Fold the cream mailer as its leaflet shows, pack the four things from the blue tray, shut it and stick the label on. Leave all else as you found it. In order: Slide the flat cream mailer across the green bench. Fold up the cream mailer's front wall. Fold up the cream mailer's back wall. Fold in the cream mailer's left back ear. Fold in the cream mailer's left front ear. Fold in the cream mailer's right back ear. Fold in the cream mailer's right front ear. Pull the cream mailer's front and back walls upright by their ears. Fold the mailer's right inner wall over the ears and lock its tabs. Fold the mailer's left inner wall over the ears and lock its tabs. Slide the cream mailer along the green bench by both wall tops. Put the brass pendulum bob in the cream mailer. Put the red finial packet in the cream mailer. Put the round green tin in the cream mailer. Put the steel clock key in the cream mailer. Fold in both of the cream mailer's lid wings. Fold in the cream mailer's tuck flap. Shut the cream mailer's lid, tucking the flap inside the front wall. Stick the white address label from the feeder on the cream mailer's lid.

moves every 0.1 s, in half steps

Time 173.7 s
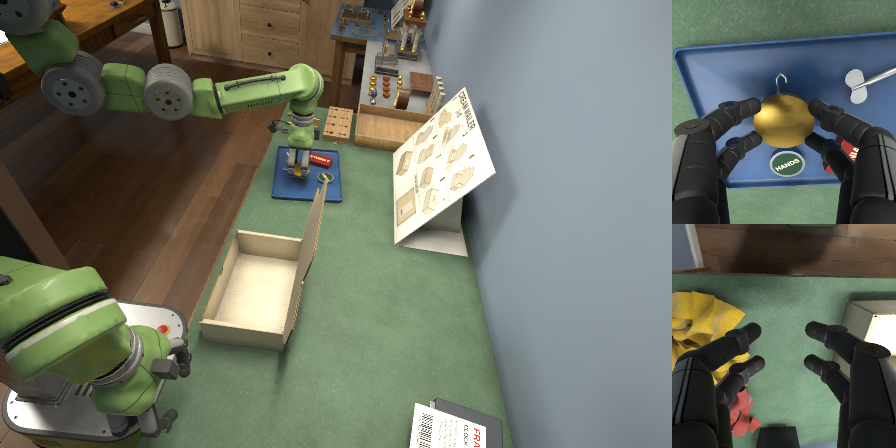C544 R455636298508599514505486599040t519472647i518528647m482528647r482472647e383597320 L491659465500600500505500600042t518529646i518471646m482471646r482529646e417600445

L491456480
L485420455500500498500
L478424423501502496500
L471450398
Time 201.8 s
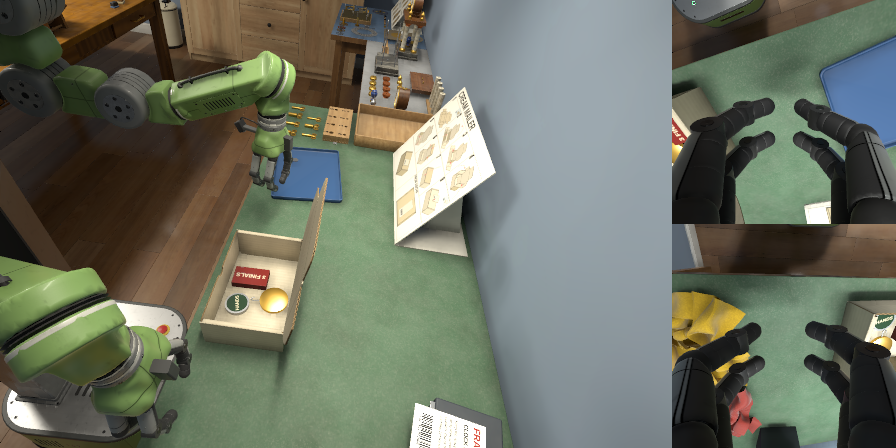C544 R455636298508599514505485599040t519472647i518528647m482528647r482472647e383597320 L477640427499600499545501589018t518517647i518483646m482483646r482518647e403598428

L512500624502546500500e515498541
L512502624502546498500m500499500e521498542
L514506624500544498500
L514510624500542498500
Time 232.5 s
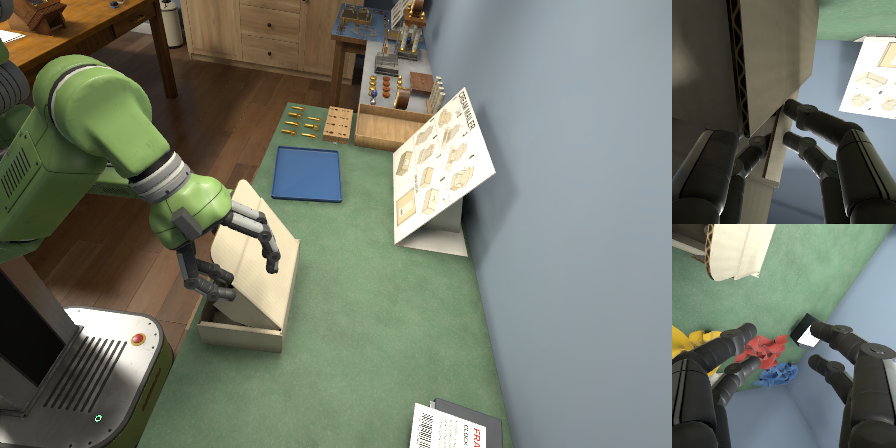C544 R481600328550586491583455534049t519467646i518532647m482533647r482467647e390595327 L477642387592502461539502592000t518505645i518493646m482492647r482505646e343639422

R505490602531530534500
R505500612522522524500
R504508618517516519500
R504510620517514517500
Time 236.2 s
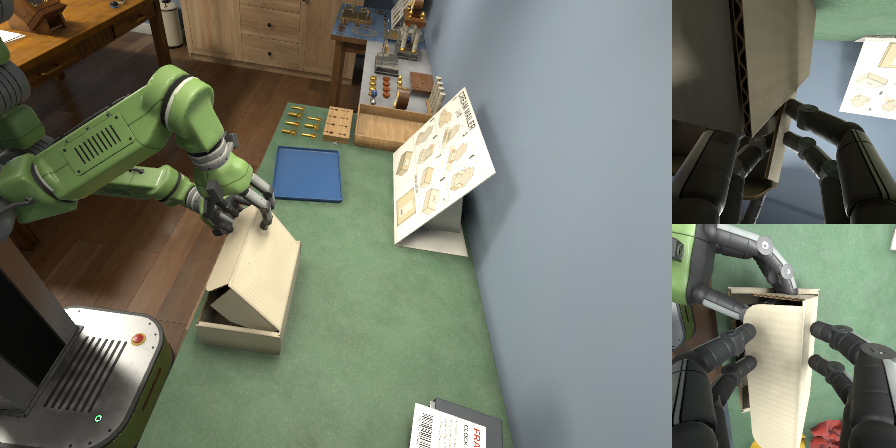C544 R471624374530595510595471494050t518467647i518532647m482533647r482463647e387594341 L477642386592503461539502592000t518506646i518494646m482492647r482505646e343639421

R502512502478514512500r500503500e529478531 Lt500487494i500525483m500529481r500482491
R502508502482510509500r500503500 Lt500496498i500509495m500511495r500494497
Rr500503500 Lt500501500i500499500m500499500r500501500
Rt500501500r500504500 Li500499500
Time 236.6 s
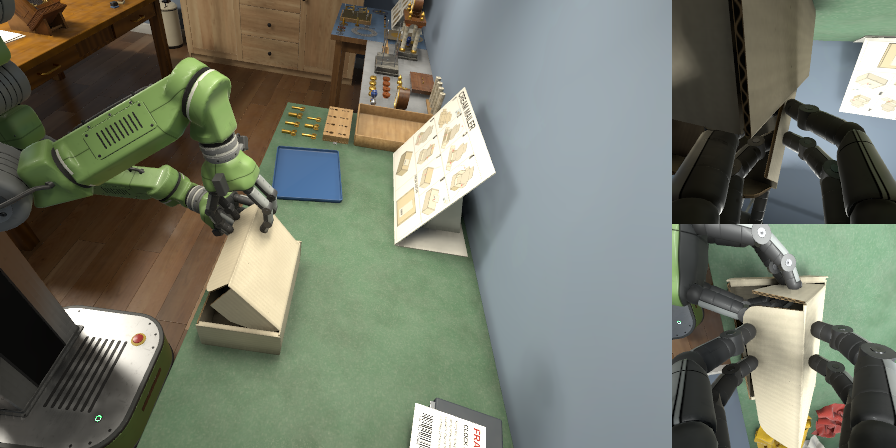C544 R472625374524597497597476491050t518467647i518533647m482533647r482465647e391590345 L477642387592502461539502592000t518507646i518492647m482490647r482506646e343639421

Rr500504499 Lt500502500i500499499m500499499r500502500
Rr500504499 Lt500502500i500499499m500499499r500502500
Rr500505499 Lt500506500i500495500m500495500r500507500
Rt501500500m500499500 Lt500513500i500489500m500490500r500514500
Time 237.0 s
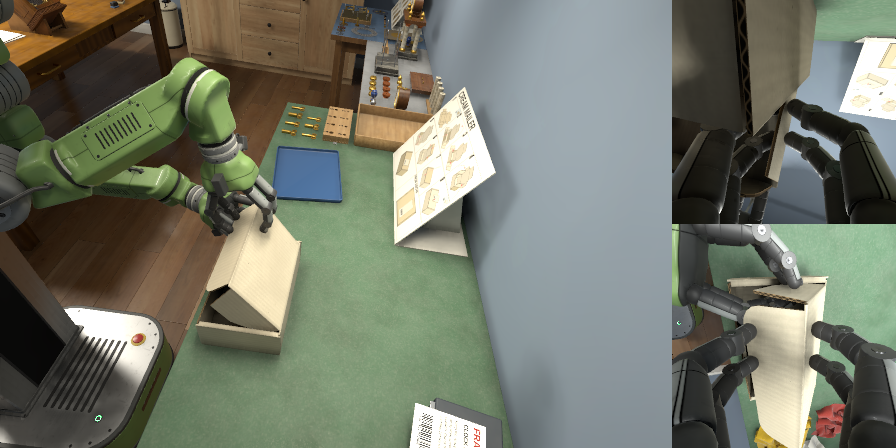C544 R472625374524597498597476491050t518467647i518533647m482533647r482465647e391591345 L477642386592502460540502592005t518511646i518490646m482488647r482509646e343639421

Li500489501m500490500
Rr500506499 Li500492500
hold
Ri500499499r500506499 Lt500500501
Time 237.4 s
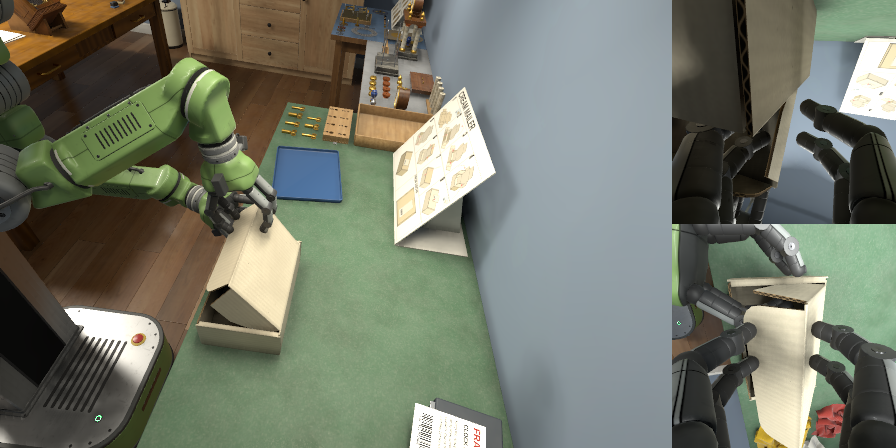C544 R472625374524597498597476491050t519467647i518533647m482533647r482466647e391591345 L477642386592502460540502592027t518522646i518479646m482478647r482521646e343639421

Rm500498500 L494498499
Ri500498500r500506500 L475498504
Ri500498500 L454500508
Rt499501500m500498499r500507499 L443498515499502504500
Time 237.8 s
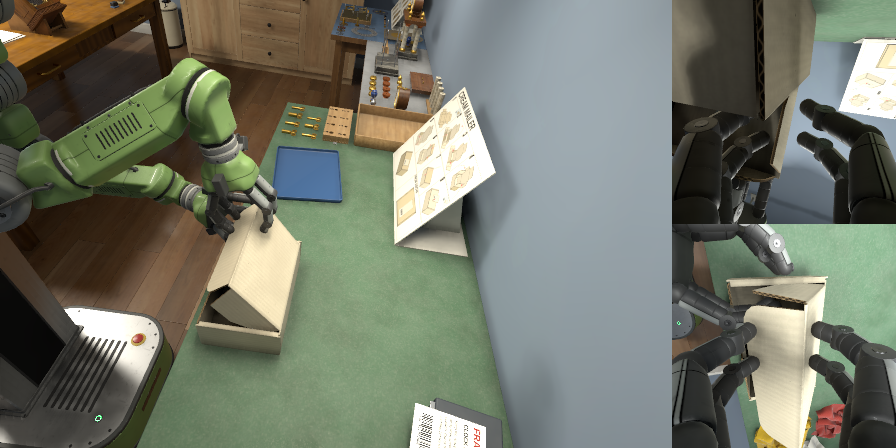C544 R472625374524597498597476491049t519467647i518533646m482533647r482466647e391591345 L472642387592503460540502592027t518522647i518478646m482478647r482522646e338638422

Rt499500500r500507499 L441496523496504512500
L455492541494508521500
L472488556492512533500t500496500i500502501m500503500r500498501
Rm500498500 L489486551487518551500t500494500i500504501m500505500r500496501
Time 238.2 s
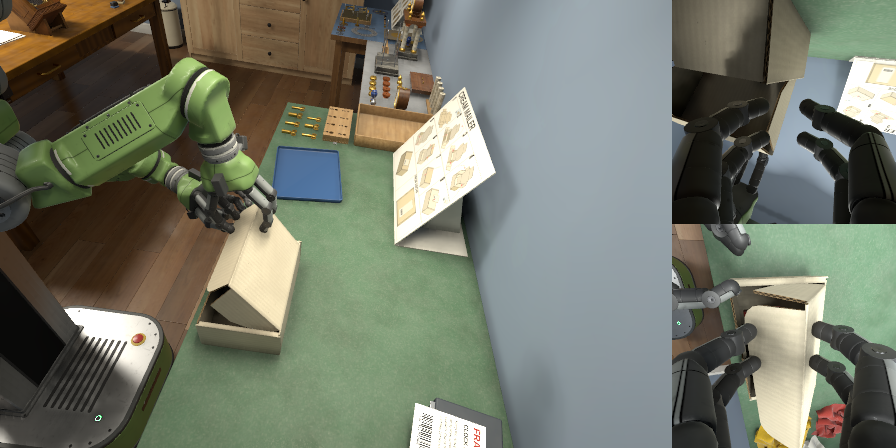C544 R472625374524597498597476491050t518468647i518533647m482533646r482468647e391591345 L462641396588515455544513589026t518521647i518478647m482479647r482521646e330636420

L501488541485522566500t500494500i500507500m500507500r500494500e594506498
L509490532483524576500t500494500r500494500e630502520
Ri500497500 L514492527483526578500t500494500i500506500m500506500r500494500e652490538
L518496513482528580500t500495500i500506500m500506500r500494500
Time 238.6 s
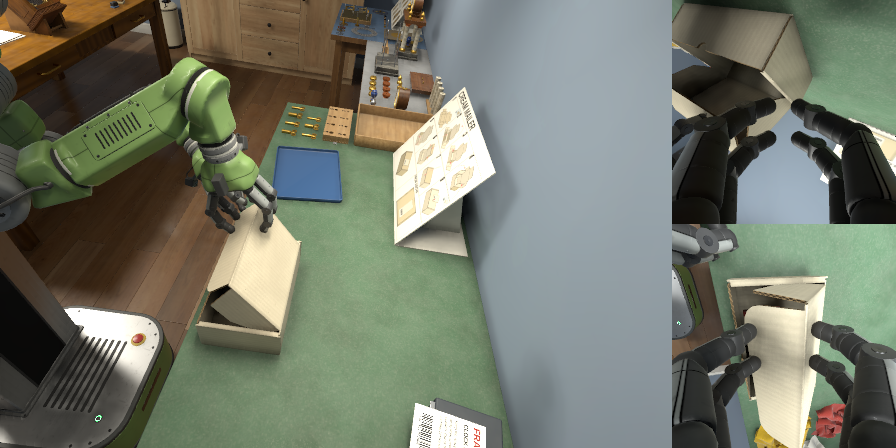C544 R472625374524597498597476491049t518468647i518533647m482533646r482468647e391590345 L463640402561548437542547577011t518512647i518485647m482486647r482515647e354636422

L522504500484528581500t500499499i500502499m500502499r500498499
Rm500498500r500505499 L525508486485528579500t500494498i500509497m500509497r500491497
L527514474485528579500t500499500i500502500m500502500r500498500
L521526457487524567500t500496499i500506498m500505498r500494498
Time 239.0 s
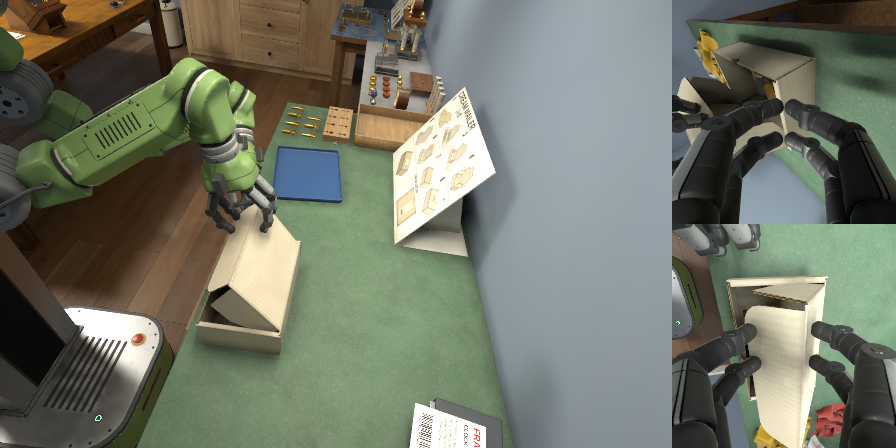C544 R472625374524597498597476491049t518468647i518533647m482533647r482468646e390591345 L467643400514561422520575563000t518508646i518492645m482492645r482508646e386625430

Rm500497500 L515534446490516549500t500502501i500498501m500498501r500502501
Rr500504500 L505534460495508528500
Rm500498500 L499528484498504510500i500498501r500502501
L497516495
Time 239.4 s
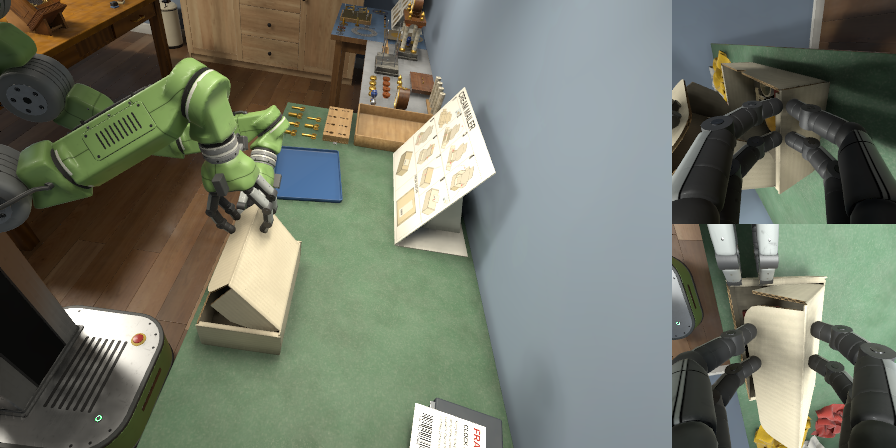C544 R472625374524597498597476491049t518468647i518532647m482532647r482468647e390590345 L468650392492557418506582557003t518509647i518490646m482490646r482509646e397619429

R498500500500500500500
L496506497
Lm500502500
R498502498500500498500t500502500r500503500 Li500503500m500503500
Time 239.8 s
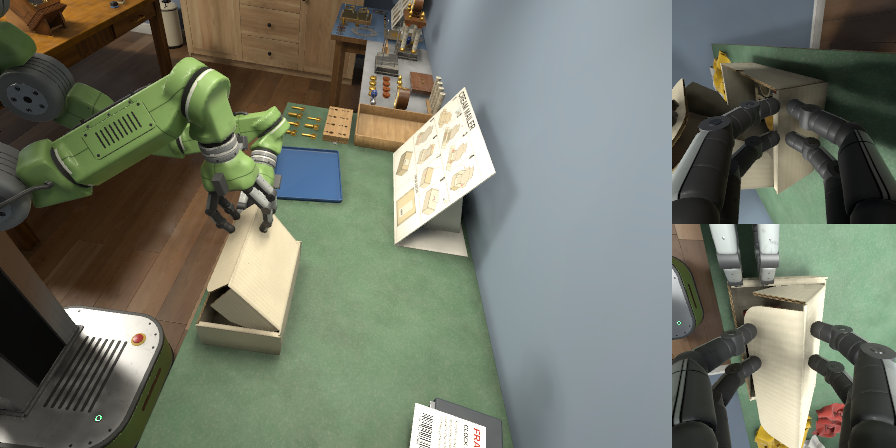C544 R472625374524597498597476491049t518468647i518532647m482532647r482468647e391590345 L468651392492557418506582557005t518509647i518488647m482488647r482509646e397619430

R491508494498500486500t500503499i500495499m500495499r500505499
R483516491497500469500t500506499i500490498m500490498r500510498 L497506495i500504499
R475528490497500459500 Li500505499m500504499
R471538493496500453500 Lm500505499
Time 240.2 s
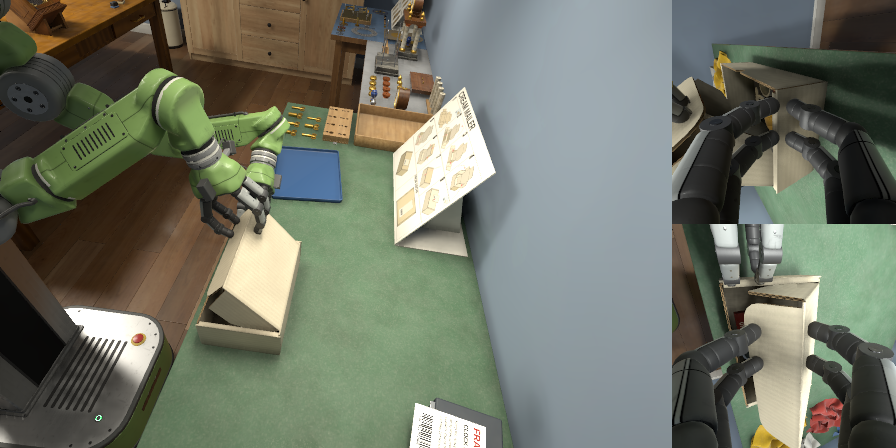C544 R469628374542591496590458491040t518473646i518528646m482528646r482471646e380601343 L468651393492557418506582557005t518509647i518488647m482488647r482509646e397619430

R470544495495500448500 Li500506498m500505498
R472548497495500446500r500506499 Lm500505498
R478544496494500452500 Li500506498m500505498
R482538497494500463500
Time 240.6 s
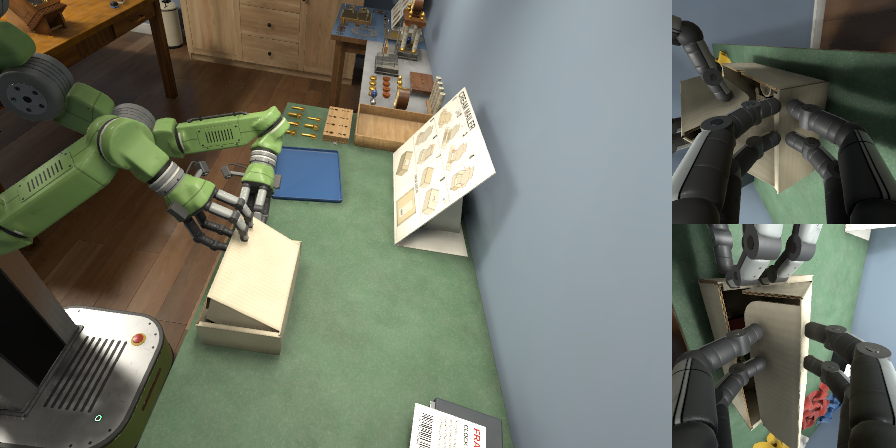C544 R465636374571570493570429493036t518474646i518526646m482526646r482473646e361618336 L468650392492557418506582557004t518509647i518489647m482490647r482509646e397619430

R484534497496500475500 Lm500505498
R487530496498500486500 Li500506498
R490520496499500492500
Lm500506498
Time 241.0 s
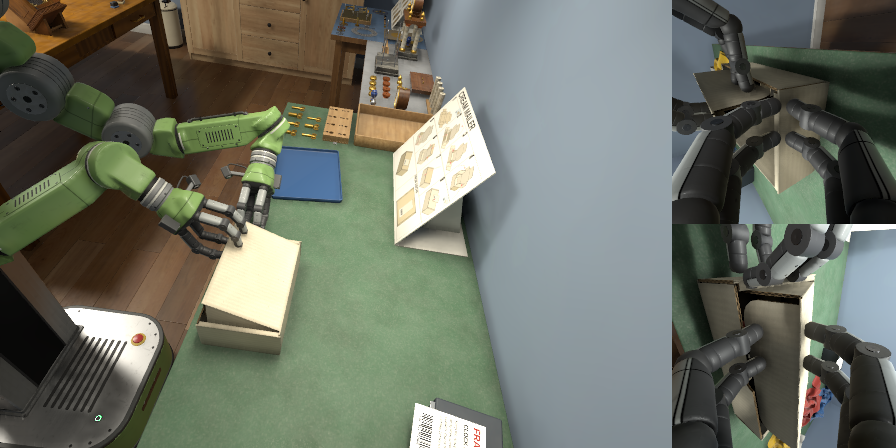C544 R462642374579560492560420494036t518474646i518526646m482526646r482473646e354623333 L468650392492557418506582557004t518509647i518489647m482490647r482509646e398619430

hold
Li500507498
R501502496500500502500
R499502496501500516500
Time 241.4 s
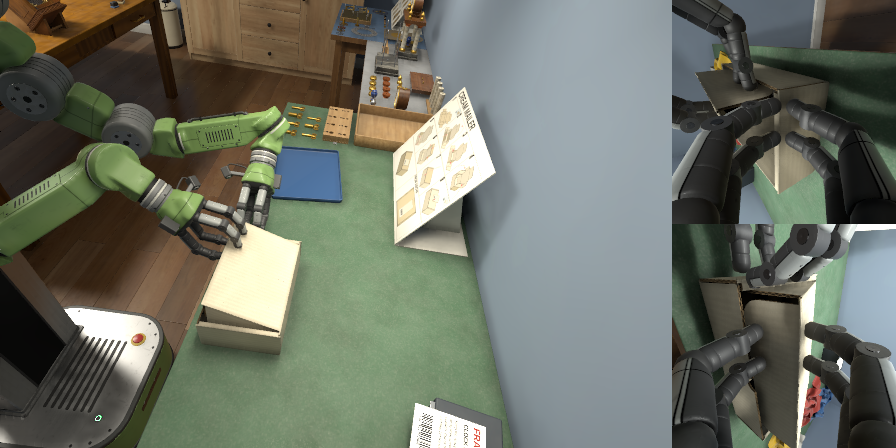C544 R462642374578562492562421494036t518474646i518526646m482526646r482473646e354623333 L468650392492557418506582557003t518509647i518490647m482490647r482509646e398619430

R499504496505500533500 Lm500506498
R494510497505500545500i500498500m500498500r500503500
R488514498504500551500t500498501i500502501m500502501r500499501 Li500507498m500506498
R486518498505500545500t500496501i500505501m500504501r500495501
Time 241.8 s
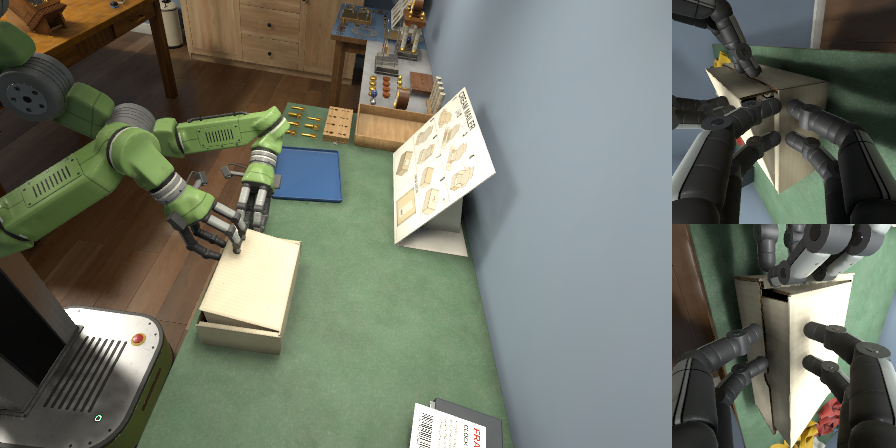C544 R460645374554584495583445492039t518473646i518527646m482527646r482474646e363617337 L468650392492557418506582557003t518509647i518490647m482490647r482509646e398619430

R488518498504500535500m500504501r500495501 Lm500507498
R490524498504500527500i500503500 Li500508497
R494526499503500521500m500501500r500498500
R498524498502500512500
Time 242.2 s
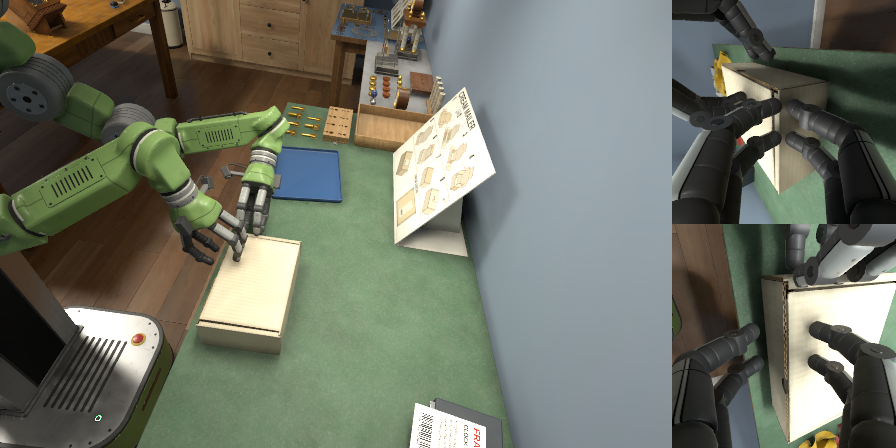C544 R458650374538592496592461491045t518470647i518531646m482532647r482470647e369613339 L468650392492557418506582557003t518509647i518490647m482490647r482509646e397619430

R500516498i500499500m500498500
R498510498500500502500m500498500 Li500508497
R498506498m500498500
Ri500498500m500497500
Rm500496500
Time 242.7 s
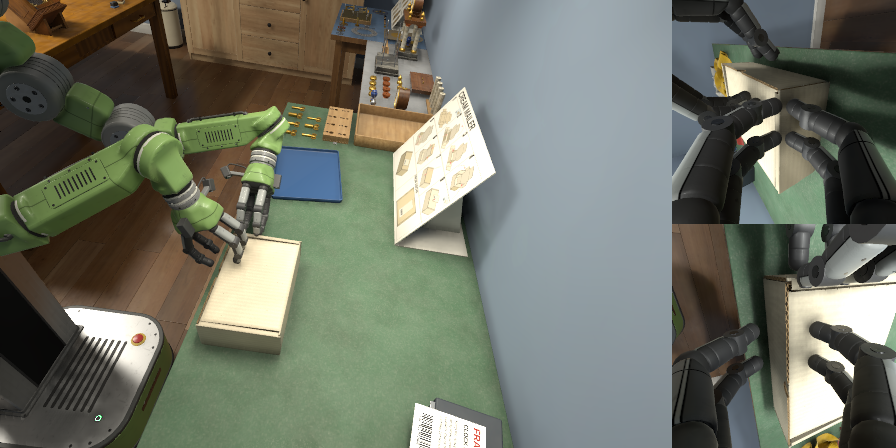C544 R458651374538592496592462491046t518470647i518531646m482532647r482470646e369612339 L468650392492557418506582557003t518509647i518490647m482490647r482509646e397619430

R501502496500500500500t500501500m500497500r500501500 L496504499t500502500i500506497m500505498r500502500
R503468484499500494500t500503499i500496499m500496499r500504499 L493472503511498498500
R506428465499500484500t500508498i500490498m500489498r500511498 L488434508521498495500i500505498m500503498
R511414435499500467500t500514496i500481495m500481494r500520494e468518472 L481418519540500493500t500505500i500494501m500494500r500505500
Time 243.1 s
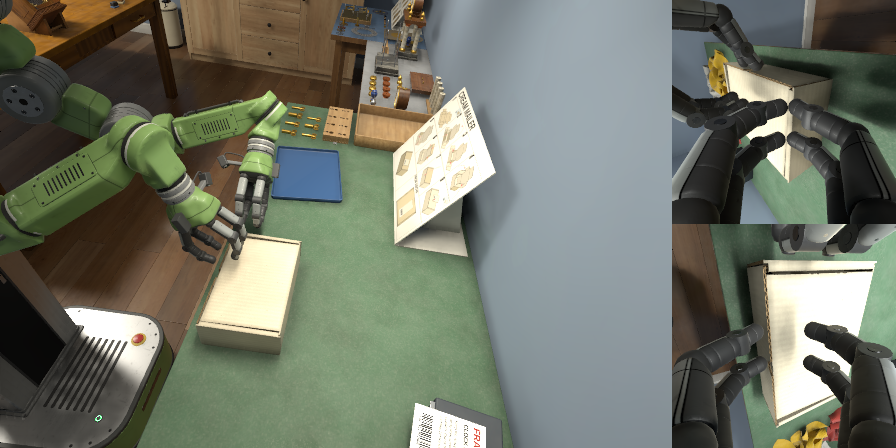C544 R460642369546589496588454492032t518476645i518524645m482524645r482477645e368612337 L467642394494566425507575565000t518512647i518495644m482494645r482511646e396618429

R513432409497500455500t500499501i500501501m500500501r500499501e446538457 L472430532556500491500t500501500i500493502m500494501r500502500e499478492
R517442397495500448500t500498502i500502502m500502502r500496502 L471442538565498489500t500506500i500488502m500489502r500506501
R520446396493500446500t500501501i500499501m500499501r500501501 L473446538567498489500t500501500i500494501m500495501r500502500
R524446394493498444500t500500501i500501501m500500501r500499501 L471444540568498491500t500506500i500491501m500492501r500507500
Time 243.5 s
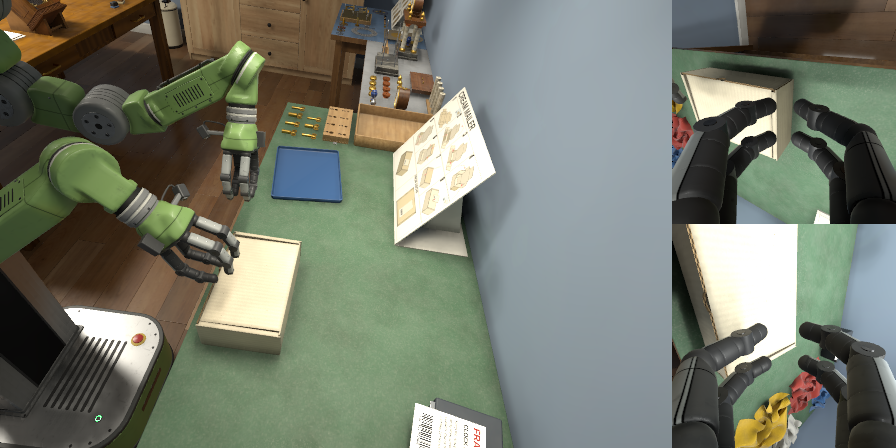C544 R465629348575566494566425494026t518479646i518521646m482521646r482480645e354620328 L462631403502593462510537592015t518516647i518484647m482485647r482516647e391606424

R521448400495498446500t501500500i500499500m500499500r500500501 L471448538564498491500t500509500i500490500m500490500r500509500
R513464433496500463500t500509498i500488497m500488497r500511497 L482464525542500493500
Rt500501500i500500501m500500501r500501500 L492484511517500497500
Rt500503499i500496499m500496499r500505499
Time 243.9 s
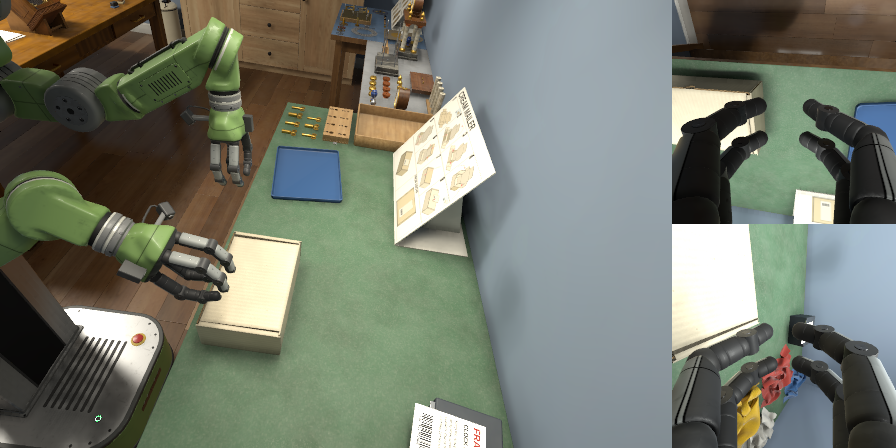C544 R467622336587549494549413496019t518482646i518517646m482517646r482484645e345624323 L459625408506599486510513599033t518525647i518475647m482476647r482524647e386596419

R500500502t500497501i500504502m500505502r500495502
hold
Ri500503501 L496498499
L494498499
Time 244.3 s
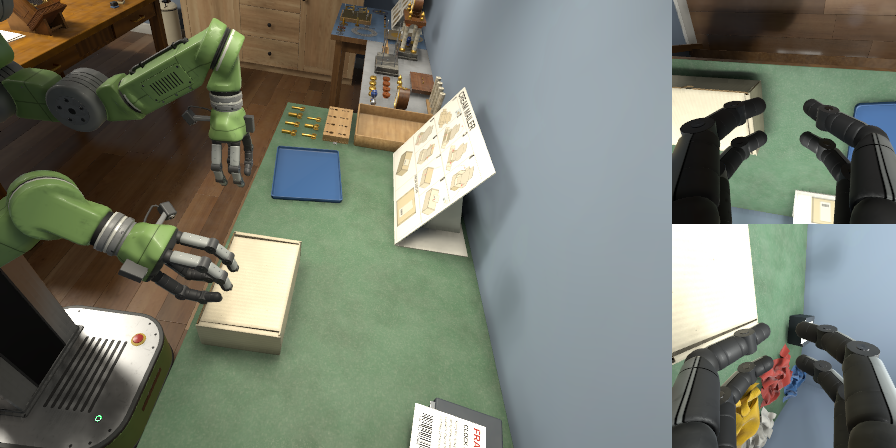C544 R467622336587549493549413496023t518480646i518519647m482520647r482481647e345624323 L459625408506599486510513599034t518525647i518475647m482475647r482525647e385596419

L492498499
hold
hold
hold
L498498500 B505502499
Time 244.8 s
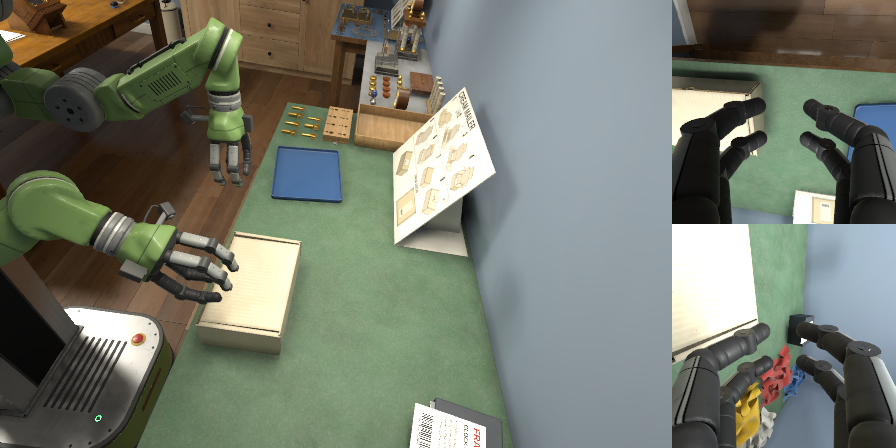C544 R467622336587549493549413496024t518480646i518520647m482520647r482481647e345624323 L458625408506599486510513599034t518525647i518475647m482475647r482525647e385596419

B516505497
R500500500 B529509495
B538512494
B538512493
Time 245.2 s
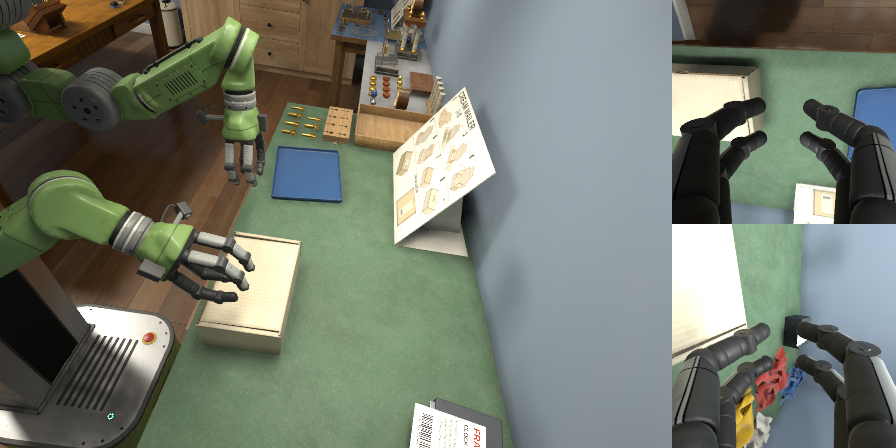C544 R477622336587548492548412495024t518480646i518520647m482520647r482481647e355624326 L469625409506599486511513599034t518525647i518475647m482475647r482525647e397596421

B531510494
B517506497
hold
hold
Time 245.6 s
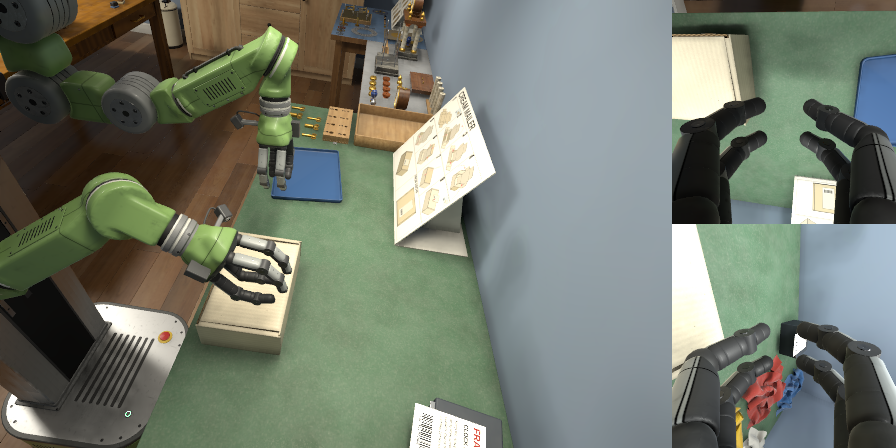C544 R488623338587549491549413495024t518480646i518520647m482520647r482481647e363624327 L481626410505599486512513598034t518525647i518475647m482475647r482525647e405596423

hold
hold
hold
hold
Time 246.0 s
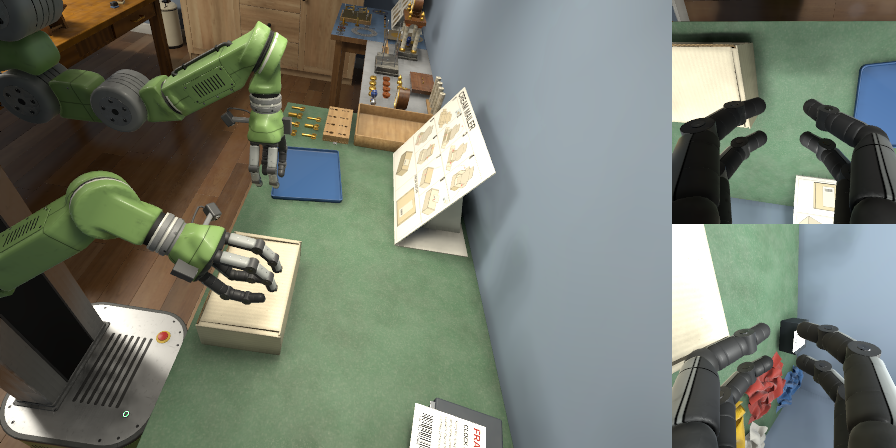C544 R485622337587549491548413495024t518480646i518520647m482520647r482481647e363624327 L478625409506599486512513598034t518525647i518475647m482475647r482525647e406596422

hold
hold
hold
R501498494
